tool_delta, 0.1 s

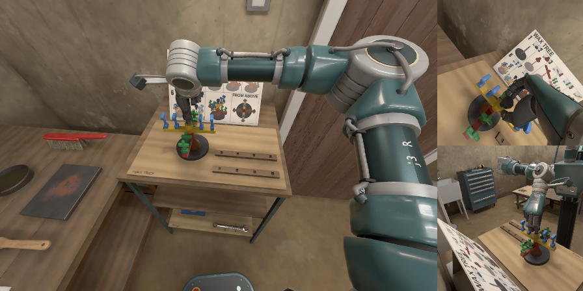R -103 335 429, 1 100 0, -23 0 97, 33, tips 15 22 125, 24 70 125, 6 71 126, -10 43 56, -22 42 51. Camera 1374, 0 75 66, 100 0 0

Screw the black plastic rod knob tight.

R501502499499501446501t500500500i500500500m500500500r500498504l500498503
